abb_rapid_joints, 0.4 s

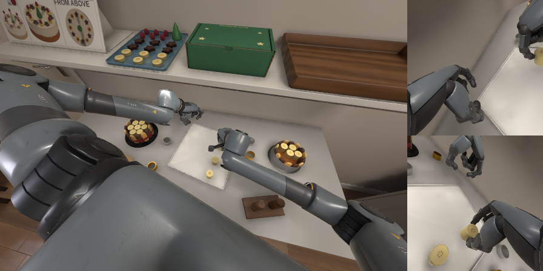R joints 46 24 -79 106 15 -67 63, 452 129 80, 1 0 -100, 82 57 1, 17, tips 17 22 124, 25 69 125, 6 44 71, -13 40 63. L joints 21 94 -58 124 34 -27 57, 490 320 106, 0 -1 -100, -97 26 0, 19, tips 17 -22 108, 26 -71 109, 6 -44 75, -13 -40 67. Torso joints 737. Base. Head 30 56. Camera 112 36 660, 48 28 -83, 50 -87 0
T_ROB_R: MoveAbsJ [46.1,24.1,-79.4,106.2,15.3,-67.1,62.7], vmax, fine, tool0;
T_ROB_R: g_MoveTo 17.5;
T_ROB_R: Set_thumb [16.7,22.2,123.9];
T_ROB_R: Set_index [25.5,68.6,125.2];
T_ROB_R: Set_middle [5.6,43.8,71.2];
T_ROB_R: Set_ring [-13.2,40.3,63.4];
T_ROB_L: MoveAbsJ [20.6,94.5,-58.0,124.2,33.6,-26.9,57.1], vmax, fine, tool0;
T_ROB_L: g_MoveTo 19.0;
T_ROB_L: Set_thumb [16.9,-21.8,107.9];
T_ROB_L: Set_index [26.1,-70.7,108.8];
T_ROB_L: Set_middle [5.6,-43.9,74.9];
T_ROB_L: Set_ring [-13.1,-40.3,66.7];
Set_torso [736.9];
Set_base [0.0,0.0,0.0];
Set_head [30.1,55.9];

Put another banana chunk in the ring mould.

T_ROB_R: MoveAbsJ [44.5,35.2,-73.0,115.2,18.4,-71.3,64.1], vmax, fine, tool0;
T_ROB_R: g_MoveTo 13.7;
T_ROB_R: Set_thumb [16.9,24.5,123.8];
T_ROB_R: Set_index [25.6,65.7,124.3];
T_ROB_R: Set_middle [5.6,43.8,71.1];
T_ROB_R: Set_ring [-13.1,40.3,63.9];
T_ROB_L: MoveAbsJ [20.5,94.5,-58.0,124.2,33.4,-26.9,57.1], vmax, fine, tool0;
T_ROB_L: g_MoveTo 19.1;
T_ROB_L: Set_thumb [17.0,-21.7,107.9];
T_ROB_L: Set_index [25.7,-70.8,108.7];
T_ROB_L: Set_middle [5.6,-44.0,74.3];
T_ROB_L: Set_ring [-13.2,-40.3,66.1];
